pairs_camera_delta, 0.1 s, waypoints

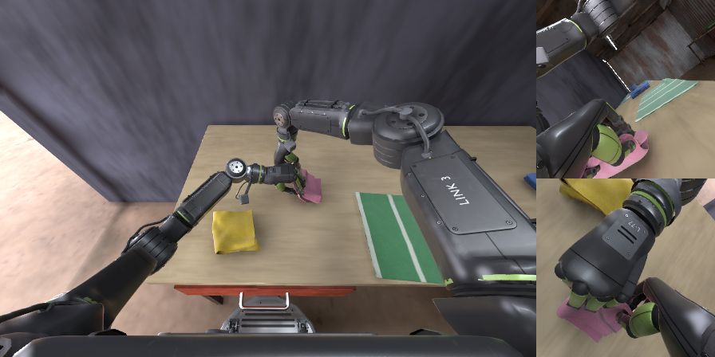R 103 -32 667, 65 50 57, -76 42 49, 4, tips 20 40 123, 23 61 126, 4 57 126, -12 52 122, -28 54 109. L 107 40 603, 65 49 58, -76 43 49, 3, tips 15 -30 123, 22 -48 125, 3 -49 127, -13 -48 123, -27 -49 110. Base. Head 0 49. Camera 1358, 0 -66 -75

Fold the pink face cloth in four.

R: position x=-31 y=+10 z=+12 rotation rx=-0.1 ry=-3.4 rz=+2.4 grip=-4 thumb thumb_x=-1 thumb_y=+27 thumb_z=-14 index index_x=-3 index_y=-20 index_z=-8 middle middle_x=+0 middle_y=-10 middle_z=-5 ring ring_x=+0 ring_y=+0 ring_z=+0 little little_x=+0 little_y=+1 little_z=+0 | L: position x=-31 y=+10 z=+11 rotation rx=+0.0 ry=-2.9 rz=+2.6 grip=-3 thumb thumb_x=+4 thumb_y=-32 thumb_z=-14 index index_x=-4 index_y=+18 index_z=-9 middle middle_x=+2 middle_y=+12 middle_z=-6 ring ring_x=+0 ring_y=+1 ring_z=-1 little little_x=+0 little_y=+0 little_z=+0 | base forward=+1 left=+0 turn_left=+0.0 | head pan=+0.0 tilt=-0.3
